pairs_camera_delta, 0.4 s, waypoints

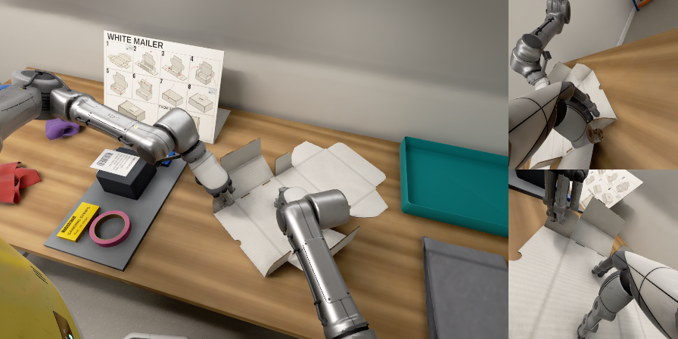R 93 138 861, -3 64 77, -34 -73 59, 100, tips 9 -8 134, 25 108 136, 7 109 134, -11 44 67. L -97 77 853, 13 50 86, -68 -58 44, 24, tips 15 -31 134, 25 -70 136, 7 -71 135, -11 -44 71. Base. Camera 754, 3 -65 -76

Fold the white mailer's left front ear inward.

R: position x=+0 y=+9 z=+8 rotation rx=-1.7 ry=+0.0 rz=+0.1 grip=-15 thumb thumb_x=+0 thumb_y=+4 thumb_z=+1 index index_x=+0 index_y=+0 index_z=-1 middle middle_x=+0 middle_y=+0 middle_z=+1 ring ring_x=+0 ring_y=+0 ring_z=-1 | L: position x=+1 y=+0 z=+1 rotation rx=+0.0 ry=+0.0 rz=+0.0 grip=-14 thumb thumb_x=+1 thumb_y=-6 thumb_z=+0 index index_x=+0 index_y=+9 index_z=+0 middle middle_x=+0 middle_y=+8 middle_z=+0 ring ring_x=+0 ring_y=+0 ring_z=+0
